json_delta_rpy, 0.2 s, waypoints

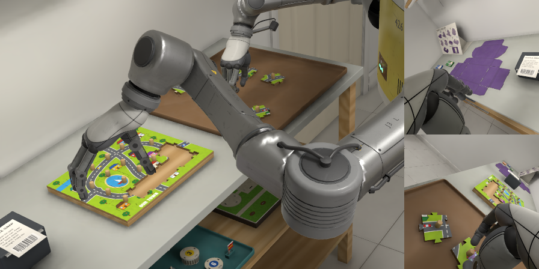R 386 -528 856, 2 2 -100, 55 83 3, 14, tips 16 29 122, 18 72 123, 7 47 80, -11 44 71. L 693 222 1112, -1 0 -100, -97 -26 1, 104, tips 9 10 133, 25 -112 135, 6 -113 135, -11 -113 131. Base. Camera 570 1200 1764, -3 -85 -52, -99 9 -10

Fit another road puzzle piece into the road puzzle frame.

{"right": {"position": {"x": -38.5, "y": -38.4, "z": -1.9}, "rotation": {"roll": -0.4, "pitch": 0.7, "yaw": -6.5}, "grip": 0.14, "thumb": {"thumb_x": 0.3, "thumb_y": -0.1, "thumb_z": 0.0}, "index": {"index_x": 0.0, "index_y": 0.0, "index_z": -0.1}, "middle": {"middle_x": 0.0, "middle_y": 0.1, "middle_z": -0.3}, "ring": {"ring_x": 0.0, "ring_y": 0.0, "ring_z": -0.6}}, "left": {"position": {"x": 0.0, "y": 0.1, "z": 0.0}, "rotation": {"roll": 0.1, "pitch": 0.0, "yaw": 0.0}}}
